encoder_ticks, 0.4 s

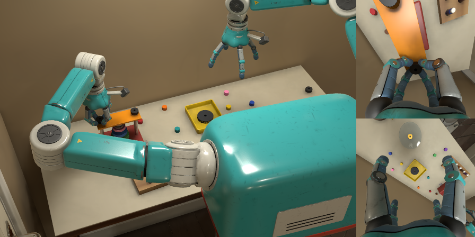R joints 143 25 -118 80 -27 71 146, 419 11 306, 0 0 -100, 0 100 0, 126, tips 0 -73 123, 72 0 123, 0 72 123, -72 0 123. L joints 55 89 -45 107 -83 93 -114, 411 442 169, 0 0 -100, -83 -56 1, 19, tips 0 16 122, 16 0 122, 0 -16 122, -16 0 122. Torso joints 408. Base. Camera -665 475 1230, 68 -18 -71, -26 -97 0
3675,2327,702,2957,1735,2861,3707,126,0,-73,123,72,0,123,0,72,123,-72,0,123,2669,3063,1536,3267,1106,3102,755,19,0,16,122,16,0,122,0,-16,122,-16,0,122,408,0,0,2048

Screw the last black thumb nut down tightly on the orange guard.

3674,2327,702,2957,1735,2861,3707,126,0,-73,123,72,0,123,0,72,123,-72,0,123,2673,3061,1535,3264,1106,3105,289,19,0,17,122,17,0,122,0,-17,122,-17,0,122,408,0,0,2048
